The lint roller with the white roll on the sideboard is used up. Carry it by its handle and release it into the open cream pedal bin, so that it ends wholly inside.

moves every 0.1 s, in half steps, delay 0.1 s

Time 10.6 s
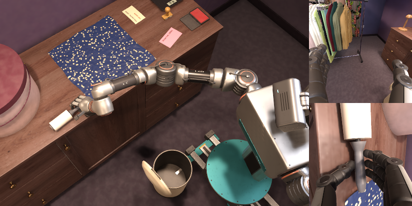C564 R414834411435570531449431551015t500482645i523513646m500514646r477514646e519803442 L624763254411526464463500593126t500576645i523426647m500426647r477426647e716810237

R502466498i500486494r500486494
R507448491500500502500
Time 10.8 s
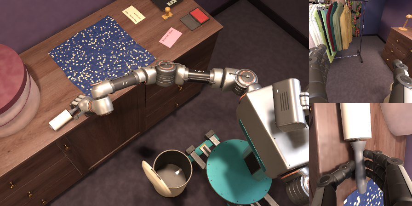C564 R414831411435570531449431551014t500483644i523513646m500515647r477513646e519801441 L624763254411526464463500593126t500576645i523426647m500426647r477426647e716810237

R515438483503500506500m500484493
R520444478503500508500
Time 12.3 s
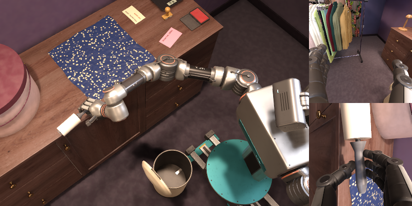C564 R431820399429563532449423538014t500483644i523513646m500514647r477513646e520798448 L624763254411526464463500593126t500576645i523426647m500426647r477426647e716810237

R555526483523474492500
R553526485523474492500
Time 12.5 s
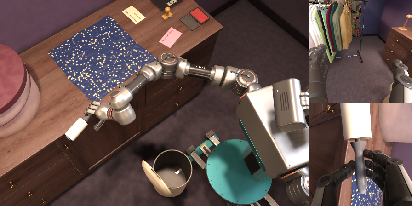C564 R437822397427562530444421525014t500483644i523513646m500514647r477513646e521798451 L624763254411526464463500593126t500576645i523426647m500426647r477426647e716810237

R553528487523474492500
R553530487521472492500
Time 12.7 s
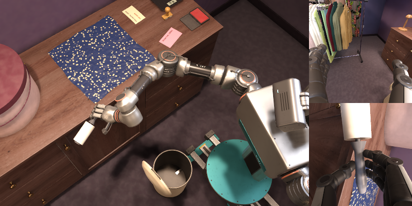C564 R443825395426561528440421512014t500483644i523513646m500514647r477513646e521799454 L624763254411526464463500593126t500576645i523426647m500426647r477426647e716810237

R553532489522472494500
R553532487524474494500
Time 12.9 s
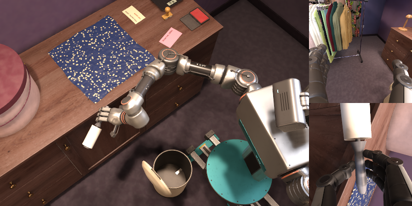C564 R449829394424560525438422498014t500483644i523513646m500514647r477513646e522800458 L624763254411526464463500593126t500576645i523426647m500426647r477426647e716810237

R551534487523474492500e506512518
R551536487521474492500
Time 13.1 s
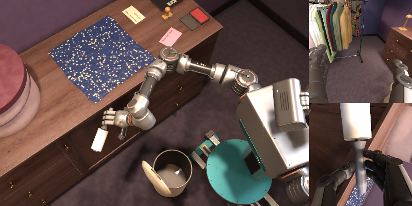C564 R455833393423560523436424485014t500483644i523513646m500514647r477513646e523801460 L624763254411526464463500593126t500576645i523426647m500426647r477426647e716810237

R553536489521474492500
R555538489521472492500
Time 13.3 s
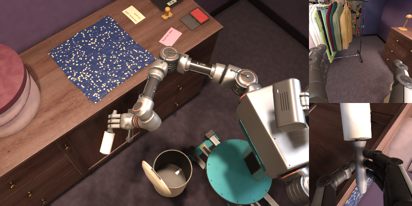C564 R460837391423560520437428472014t500483644i523513646m500514647r477513646e524802461 L624763254411526464463500593126t500576645i523426647m500426647r477426647e716810237

R555540489521472492500
R553542487521474492500
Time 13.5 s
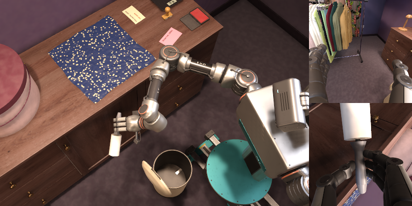C564 R467841390422561516439432459014t500483644i523513646m500514647r477513646e524803463 L624763254411526464463500593126t500576645i523426647m500426647r477426647e716810237

R553546487523474492500
R555550487523474492500
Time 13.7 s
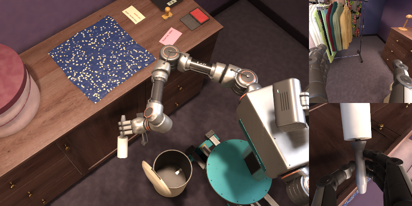C564 R473847389422561514442439447014t500483644i523513646m500514647r477513646e524803463 L624763254411526464463500593126t500576645i523426647m500426647r477426647e716810237

R557550487521474490500
R557554485521474490500
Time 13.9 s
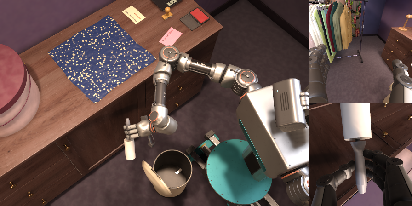C564 R479852387423563512446445436014t500483644i523513646m500514646r477513646e524805463 L624763254411526464463500593126t500576645i523426647m500426647r477426647e716810237

R557558485523474490500
R559562485523474490500
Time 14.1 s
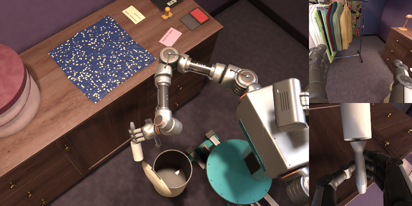C564 R486859385424564510451453426014t500483644i523513646m500514646r477513646e524806462 L624763254411526464463500593126t500576645i523426647m500426647r477426647e716810237

R561568483521474488500
R561572483521476486500
